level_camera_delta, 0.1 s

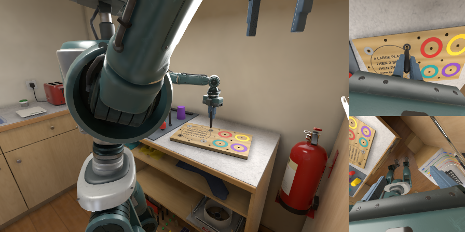R 202 -34 398, 0 100 0, 29 0 -96, 110. L 216 385 953, 0 100 0, 68 0 -74, 14. Base. Camera 1341, -1 37 93, 100 2 0

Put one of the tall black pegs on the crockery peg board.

L501503501500500500486 B500500500
